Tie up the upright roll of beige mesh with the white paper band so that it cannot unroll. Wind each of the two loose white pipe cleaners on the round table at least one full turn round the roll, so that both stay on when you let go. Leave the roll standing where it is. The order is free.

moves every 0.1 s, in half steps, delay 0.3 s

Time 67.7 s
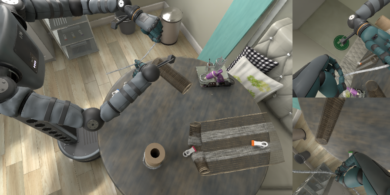C563 R489653371452524585523596485000t515536626i525550626m507552626r490540566l478539559e452633296 L513636388560575472457560568000t518463607i520448609m506455563r490457556l478458551e413627436

Rr500500497l501500498
Rl500500498
Rr500500497l500500498
Rr500500497l500500498
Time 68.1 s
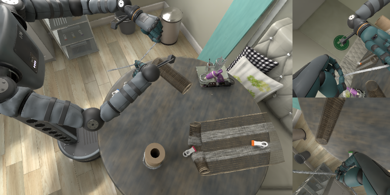C563 R489653371452524585523596486000t515539625i526550626m506551626r490540563l479539556e452633296 L513636388560575472457560568000t518463607i520448609m506455563r490457556l478458551e413627436

Rl500501498
Rr500501497l500501498
Rl500501498
hold
Rr499501499l500501499 L497498499
R501498502505506496500 L504494500495492504500
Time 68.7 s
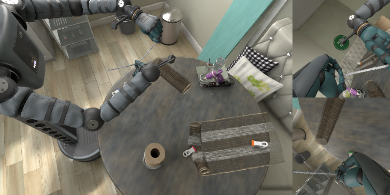C563 R489653371452524585523596486000t515539625i526550626m506551626r490540558l479540552e452633296 L513636388560575472457560568000t518463607i520448609m506455563r490457556l478458551e413627436

R506496504509512490500r500501499 L513488501487484511500
R513492506514518486500r500501499 L520484501480476519500
R517490506517522483500e485518478 L526478500473468524500e519468499
R519488505518524480500r500501499 L525476499470464527500
R519488505520526479500 L523476497470462527500
